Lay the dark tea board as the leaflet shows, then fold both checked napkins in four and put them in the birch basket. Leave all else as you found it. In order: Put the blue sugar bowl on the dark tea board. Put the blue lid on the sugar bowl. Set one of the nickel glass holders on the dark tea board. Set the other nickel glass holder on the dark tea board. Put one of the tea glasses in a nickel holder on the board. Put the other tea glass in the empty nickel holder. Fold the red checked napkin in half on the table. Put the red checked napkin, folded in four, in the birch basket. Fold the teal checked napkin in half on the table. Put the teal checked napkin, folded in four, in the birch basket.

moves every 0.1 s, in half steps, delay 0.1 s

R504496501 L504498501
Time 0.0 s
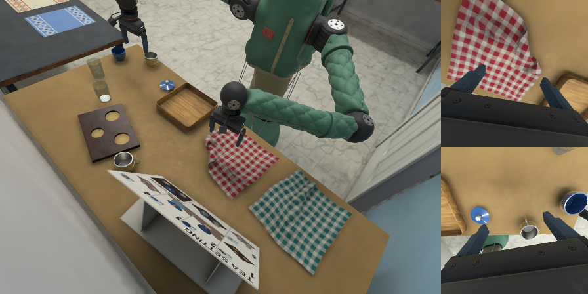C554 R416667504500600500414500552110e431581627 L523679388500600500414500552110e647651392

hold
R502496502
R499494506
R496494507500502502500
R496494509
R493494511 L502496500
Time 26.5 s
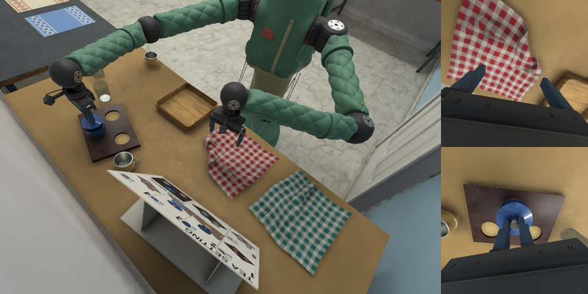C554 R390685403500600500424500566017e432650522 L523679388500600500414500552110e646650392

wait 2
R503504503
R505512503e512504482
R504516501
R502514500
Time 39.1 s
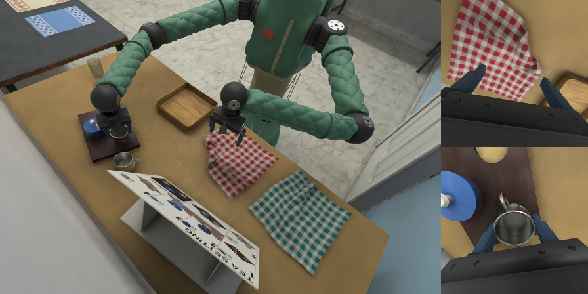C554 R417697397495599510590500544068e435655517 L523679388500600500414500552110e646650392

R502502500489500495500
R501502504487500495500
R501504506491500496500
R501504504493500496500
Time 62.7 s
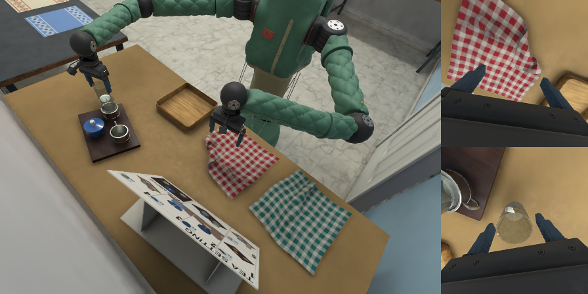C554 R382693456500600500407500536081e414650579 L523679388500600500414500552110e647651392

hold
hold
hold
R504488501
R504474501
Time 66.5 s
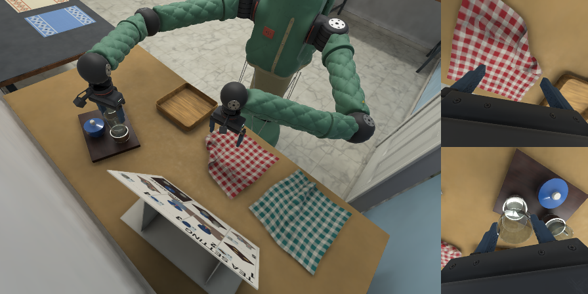C554 R417673397500600500407500536063e431641521 L523679388500600500414500552110e647650392

R502540502
R502548502
R502546502
R502532502
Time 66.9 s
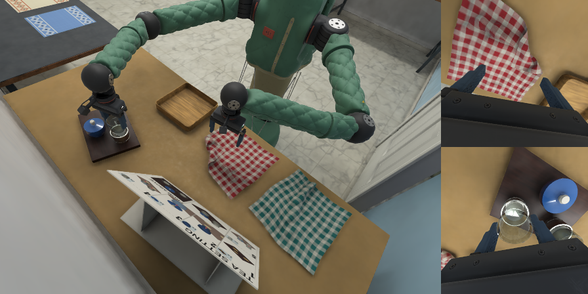C554 R417683397500600500407500536063e431645522 L523679387500600500414500552110e647650392

R503522503
R504514501
hold
R502498500
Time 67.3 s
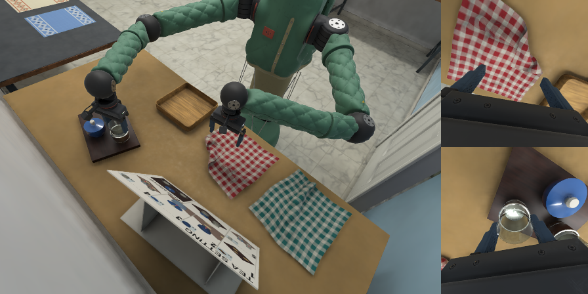C554 R417688397500600500407500536063e431649522 L523679388500600500414500552110e647650392

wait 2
R504498501500500500516 L502498500500500500460
L502498500500500500460
L502496502500500500460
L502496502500500500460
R502496502 L502496502500500500475
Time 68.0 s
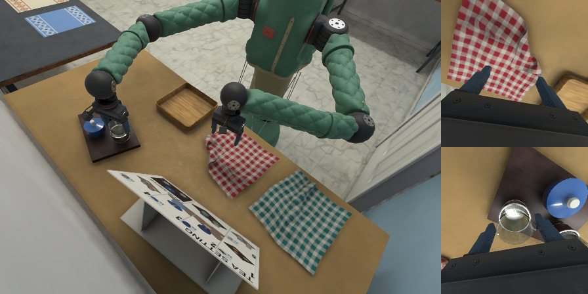C554 R417688397500600500407500536079e431649522 L523679387500600500414500552081e647650392

hold
R502492502 L504496499500498500500
R502480500 L512496494500490500500e504490499
R506464501500496500500 L522496486500480502500e515474497
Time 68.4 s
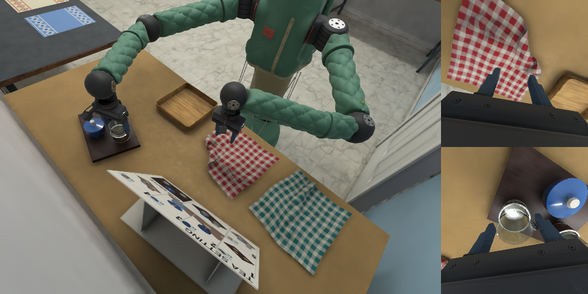C554 R417688397500600500407500536079e431649522 L523679387501600500414500551056e647649392

R516440510500484500500 L539492474500464502500e527480498
R529424519500470502500 L553490465500448500500e539492499
R552446526500458502500 L558492460500440500500e539504501
R573480529500450500500 L559490456500438500500
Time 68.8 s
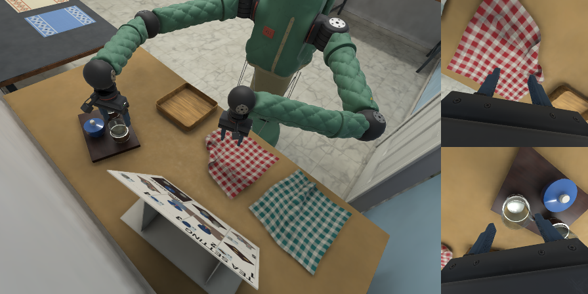C554 R420677399500600500403500525079e430644524 L530678382500600500404500527056e655644391

R593494525500452498500 L559490456500436500500
R600500519500458498500 L559494458500438500500
R604500513500464500500 L559492456500438500500
R608500512500470500500e511508480 L559490456498436500500
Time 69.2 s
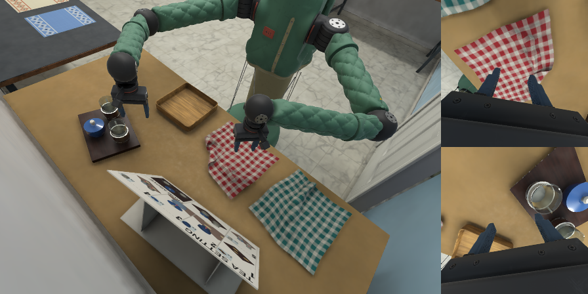C554 R438674404500600499400500490079e428646528 L543677373500600500402500480056e666645392

R604498511500474498500 L556492459498440500500
R604496511500476498500 L553492463500444500500
R606498510500476498500e520512466 L541492472500456500500
R603498509500478500500e515480469 L524494483500472500500
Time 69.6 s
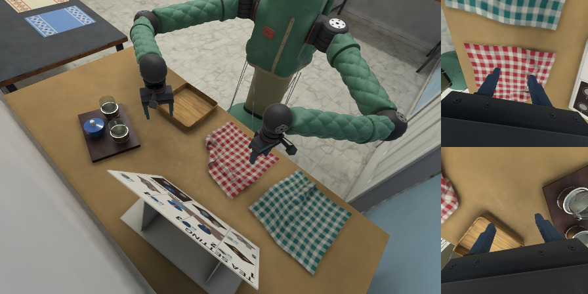C554 R461675406500600499405499469079e429647526 L555676363500600500421500439056e676644393

R605498507500476500500e519478463 L512494494498486500500
R601498508500474498500e521492462 L504496501
R605498507500470498500
R601498506500470500500
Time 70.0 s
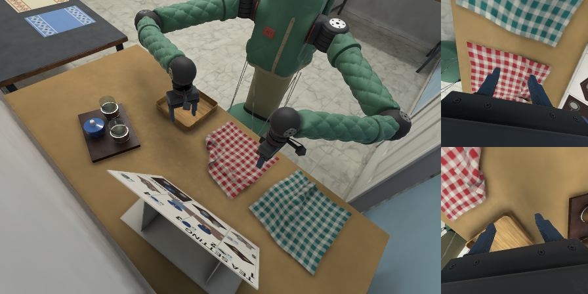C554 R483675407500600500412500452079e432643520 L559675360500600500430500429056e678644394

R601498508500468500500 L499496504500500500500
R590498508500472498500
R568496507500480498500
R544498506500486500500
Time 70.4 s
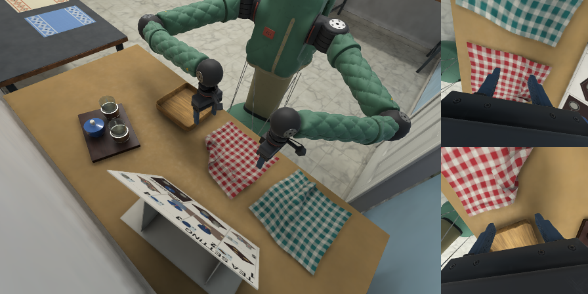C554 R507675408500600500427500432079e438644511 L559676360500600500430500429056e678645394

R520498504
R505498503
L500496502
hold
hold
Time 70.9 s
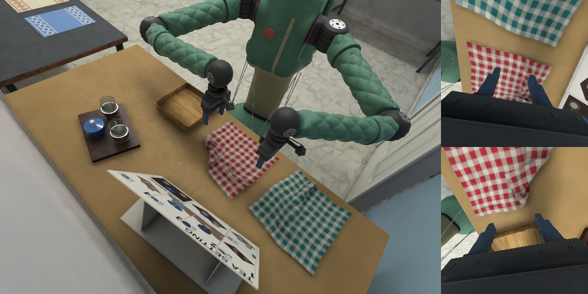C554 R511675408500600500430500429079e439644509 L559675360500600500430500429056e678644394

hold
L499494504
R497498503 L499492506
hold
hold
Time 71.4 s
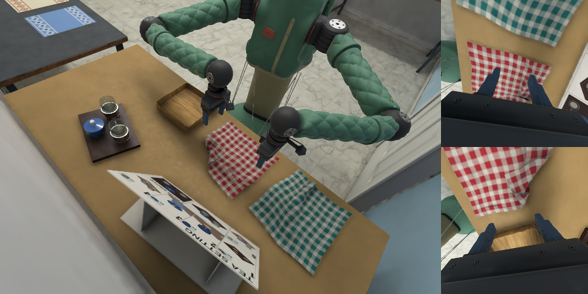C554 R510675408500600500429500429079e439644510 L559675361500600500430500429056e678644394

hold
R505506495500500500460 L504510509
R511520486500500500460 L509524516
R523542472500500500460 L515548526500502500500
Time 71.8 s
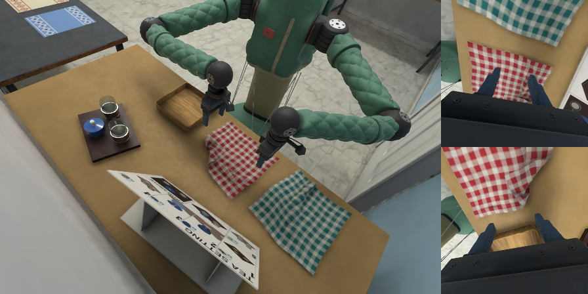C554 R512678407500600500430500429060e440646508 L560678362500600500430500429056e680646394

R532558460500502500460e536528459 L518568537
R539566453500502500468 L519580541500502500500
R537572453498502500500 L519582541500502500500
R529578463498502500500 L515580532500502500500
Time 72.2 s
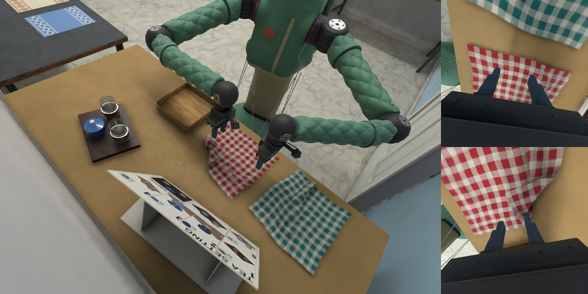C554 R518690398500600501429500430039e446650502 L563692369500600500429500430056e685651396

R520576474 L507572522
R511562488 L504550511
R505542497 L501532504
R500526502e510514494 L500518502
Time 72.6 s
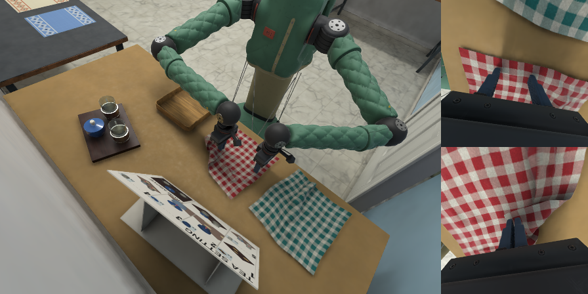C554 R522706393500600500428500430004e451658497 L565707372500600500428500430056e688658398

R500514502 L499512504
R500504502 L500504502
L500502502
hold
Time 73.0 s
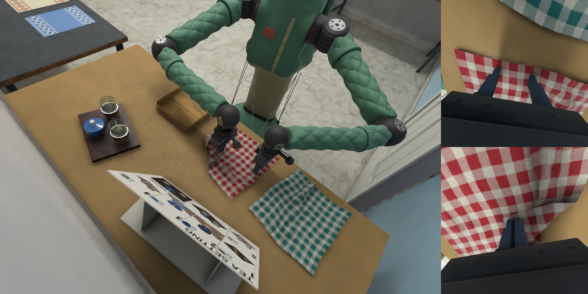C554 R522709393500600500428500430004e452660497 L565709373500600500428500430056e689659398

hold
R493500503 L500504502
R485502501
R474502498 L500506502
R464502498
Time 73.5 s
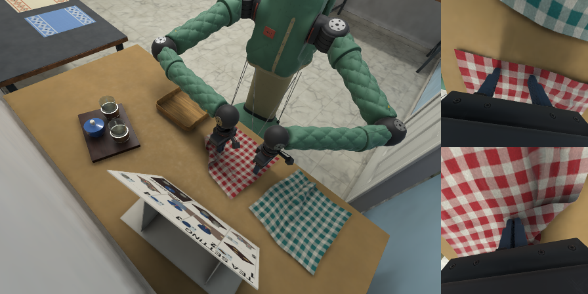C554 R521709392500600500428500430004e451660498 L565709373500600500428500430055e688659398

R452502495
R446502494
R442502495
R440502495
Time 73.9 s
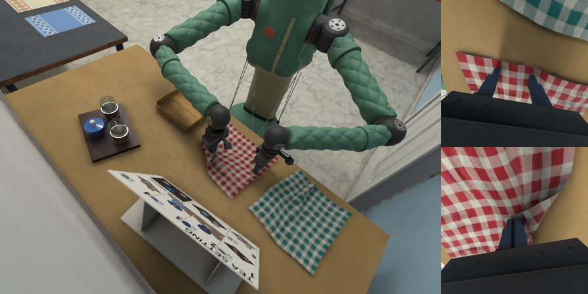C554 R512709391500600500428500430004e449659500 L565709373500600500428500430056e688659398

R442502493
R442502493
R442502495
R440502495e495496505
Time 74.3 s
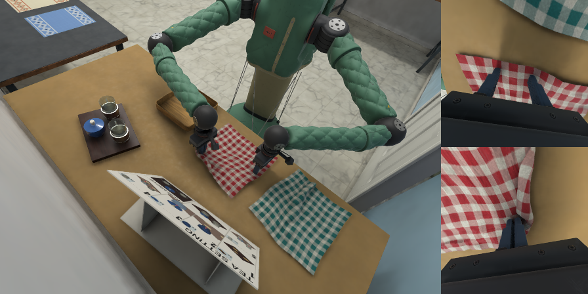C554 R501709389500600500428500430004e446659504 L565709372500600500428500430056e688659398

R440502495e495494505
R442500495 L502502502
R453480498 L502492502
R467456501 L500474502
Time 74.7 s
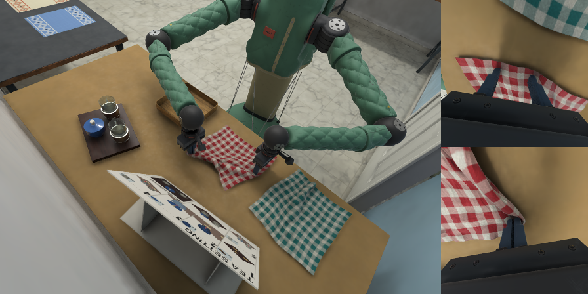C554 R489708387500600500429500430003e444657506 L565709373500600500428500430055e688659398

R494424509 L498442500
R518404520 L495414495e480466489
R541412536 L489404487
R559430548e498478498 L480406479
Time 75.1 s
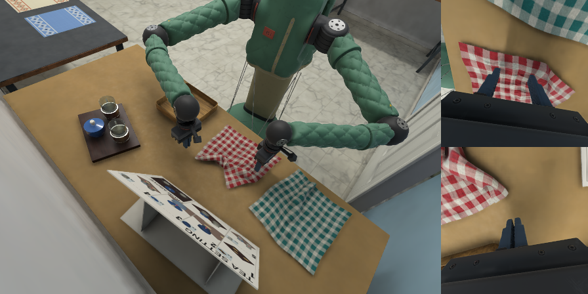C554 R486695389500600500428500430004e441651507 L564699371500600500428500430056e688654397

R568444554e498484500 L476412472
R573452559e498488502 L474416470
R571456559 L482438480
R568458554 L490460490
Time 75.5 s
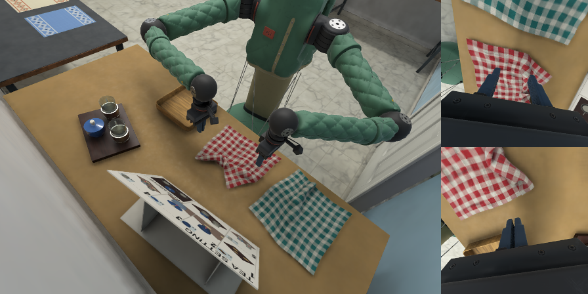C554 R500682400500600499428499430004e439646509 L560680365500600500428500430056e681646395

R554466543 L495478495
R533478528
R515490516
hold
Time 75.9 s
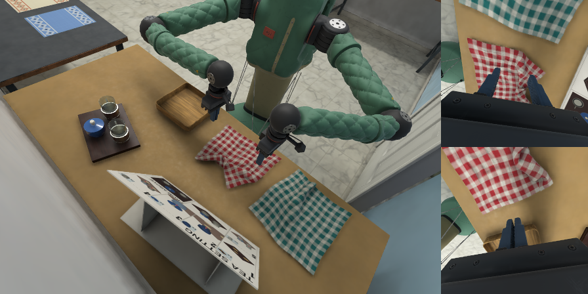C554 R512675408499600499428499430004e439644509 L559675363500600500428500430056e679644394

hold
hold
R498508498500498500540 L501508504
R498524489500496500540 L503524503
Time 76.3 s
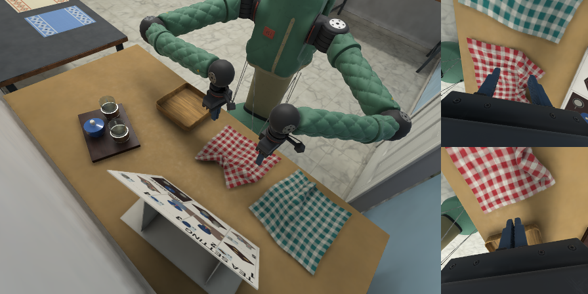C554 R512675409500600500428500430004e439644509 L558675363500600500428500430056e679644394

R497548477500490500540 L506550501
R497566469500486500538 L508568502
R496576464500484500500e521538480 L508582502
R497584467498484500500e520540482 L508586502
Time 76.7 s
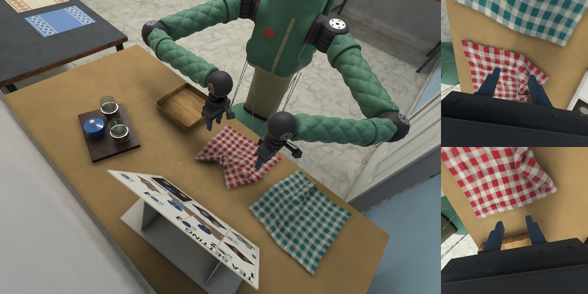C554 R512685404500600500433500426051e441649507 L560685363500600500428500430056e681649395

R496582474498488500500e520542484 L505582503
R497574485e517542489 L503568503
R499554494e514534491 L501552504
R500532500e510522494 L501530504
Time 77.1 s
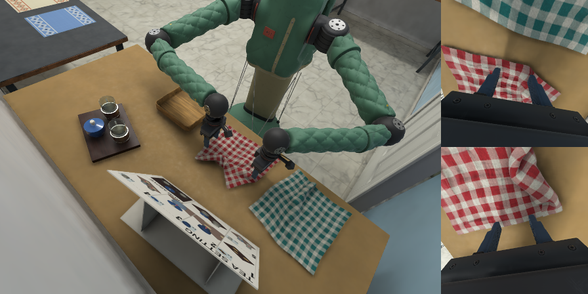C554 R511703398500600500440500420056e444656505 L561703363500600500428500430056e683656396

R499520504 L500516502
R499514504 L500510502
L500506502
R500504502500498500500
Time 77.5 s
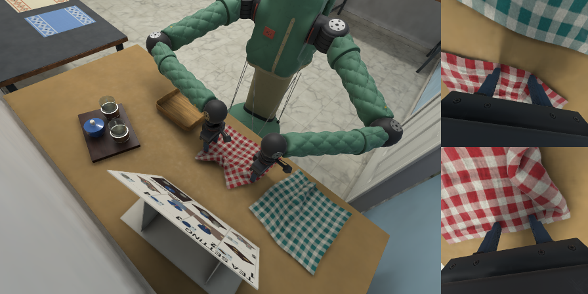C554 R511709398500600500440500420056e445659505 L561709363500600500428500430055e683658397

hold
hold
R500504502500500500490 L500502502500500500490
R499504504500500500490 L502502502500500500490
R499504504500500500490 L502502502500500500490
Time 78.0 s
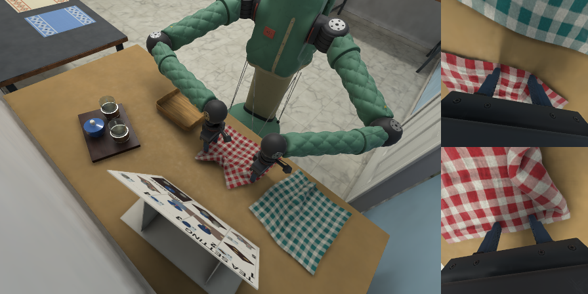C554 R511709398500600500440500420056e445659505 L561709363500600500428500430055e683658397

hold
R500504502500500500490 L500502502500500500490
R500504502500500500490 L500502502500500500490
R500504502500500500490 L500502502500500500490
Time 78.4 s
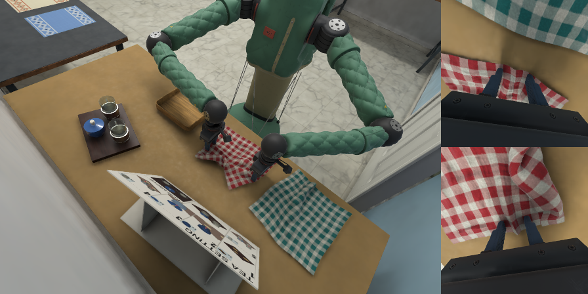C554 R511709398500600500440500420036e445659505 L561709363500600500428500430046e683658397

R500504502500500500490 L500502502500500500490
R500504502500500500490 L500502502500500500490
R499504504498500500490 L500502502500500500490
R499504504498500500490
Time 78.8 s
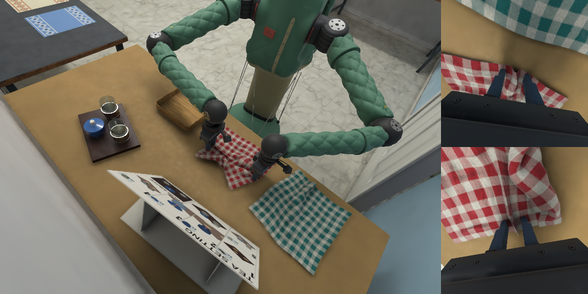C554 R511709398500600500440500420027e445659505 L561709363500600500428500430036e683658397

R500502502500502498491 L499500504
R500496502500502500492 L499492504
R500486502500500500495 L500482502500500500490
R501470504 L502466502498500500490
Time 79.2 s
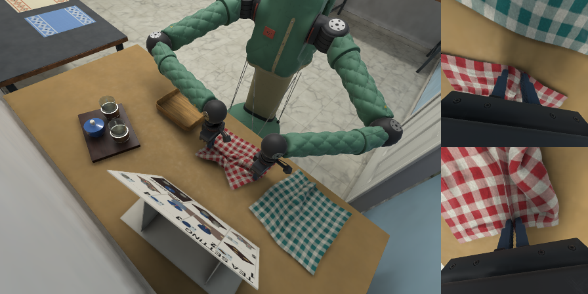C554 R511708397500600500440500420007e445658505 L561708363500600500428500430017e683658397

R501456504 L501454504498500500492
R501456504 L499456506500500500492
R499466504 L499466504500500500495
R500480502 L500480502
